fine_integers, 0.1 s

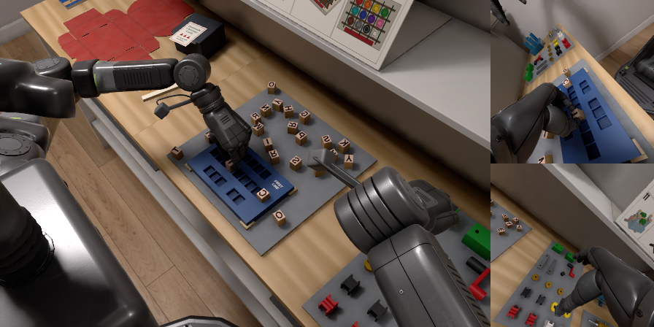R 434 -210 1032, 0 0 -100, 100 0 0, 96, tips 15 -12 123, 21 106 124, 4 106 125, -13 107 122, -28 104 102. L 408 205 833, 0 0 -100, -3 100 0, 5, tips 15 -33 124, 15 -61 125, 7 -45 63, -10 -43 55, -22 -42 51. Base. Camera 115 -338 1612, 32 52 -79, 77 -63 -11
43368,-21046,103175,-22206,-22205,43,9600,1496,-1204,12306,2111,10564,12424,395,10632,12533,-1254,10668,12163,-2814,10435,10223,40763,20511,83311,480,-31364,55,474,1483,-3296,12416,1548,-6066,12522,676,-4476,6271,-994,-4323,5544,-2178,-4162,5082,0,0,0

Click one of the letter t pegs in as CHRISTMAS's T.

43390,-21026,103183,-22199,-22195,41,9600,1492,-1200,12307,2113,10562,12425,393,10631,12533,-1256,10666,12164,-2815,10434,10224,40724,20530,83131,617,-31356,56,0,1883,-6196,11116,2048,-3266,11222,676,-4476,6471,-994,-4223,5744,-2111,-4076,5150,4,2,0
